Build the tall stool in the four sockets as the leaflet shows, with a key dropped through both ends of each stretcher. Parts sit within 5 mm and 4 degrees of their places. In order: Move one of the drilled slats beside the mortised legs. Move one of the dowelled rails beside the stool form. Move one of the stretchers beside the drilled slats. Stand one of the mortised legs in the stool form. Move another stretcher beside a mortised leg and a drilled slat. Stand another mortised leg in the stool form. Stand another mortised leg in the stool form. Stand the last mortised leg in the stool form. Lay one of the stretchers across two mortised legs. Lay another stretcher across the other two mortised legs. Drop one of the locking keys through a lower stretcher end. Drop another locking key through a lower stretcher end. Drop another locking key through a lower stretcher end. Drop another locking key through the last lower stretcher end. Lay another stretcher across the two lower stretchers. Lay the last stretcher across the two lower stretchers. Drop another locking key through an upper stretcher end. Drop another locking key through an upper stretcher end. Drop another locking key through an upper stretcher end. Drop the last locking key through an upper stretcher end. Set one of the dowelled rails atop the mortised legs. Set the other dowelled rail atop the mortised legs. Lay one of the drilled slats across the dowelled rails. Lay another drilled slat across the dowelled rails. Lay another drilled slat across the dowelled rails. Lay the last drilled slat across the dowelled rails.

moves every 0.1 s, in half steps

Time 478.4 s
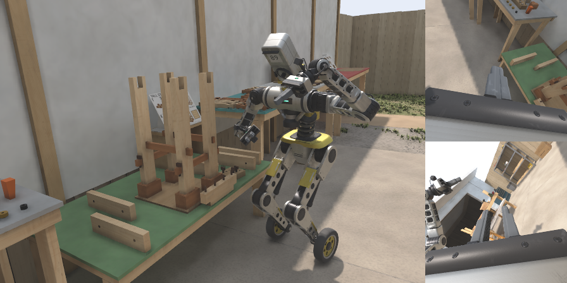C516 R541612646489487401431572498022e539635770 L556552549421553469461496592000e654569581

R481528578499508528500
R481532578501506529500
R480538580503504529500
R480540582505502531500e610464547
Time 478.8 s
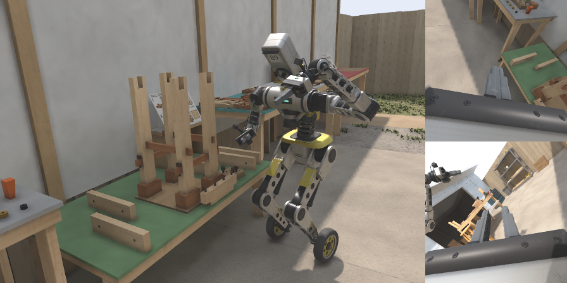C516 R537620665489486402415553502022e562629787 L556552548421553469461496592000e654569581

R478540581507500530500
R476540581507500530500
R476540581509498530500
R476540581511494530500
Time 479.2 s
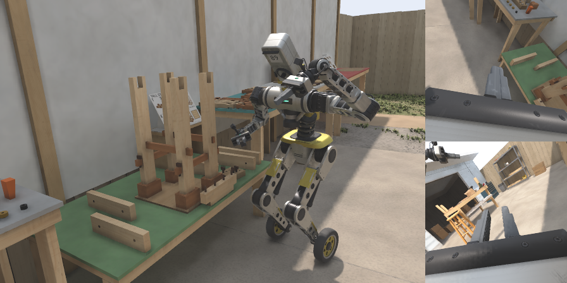C516 R532628683494490401405532503022e576620794 L556552548421553469461496592000e654569581

R474540579513492529500
R475540575513492529500
R477538573514490527500
R478536571516488525500
